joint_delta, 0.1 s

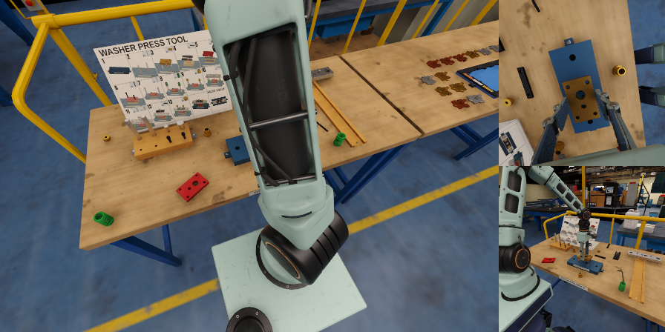R joints -24 24 -43 119 23 45 56, 428 -97 92, 0 -1 -100, -100 -1 0, 57. Torso joints 383. Base. Camera -15 112 625, 50 -18 -85, -34 -94 0

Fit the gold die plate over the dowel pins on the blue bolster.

R501501501500502499499491 B500500500
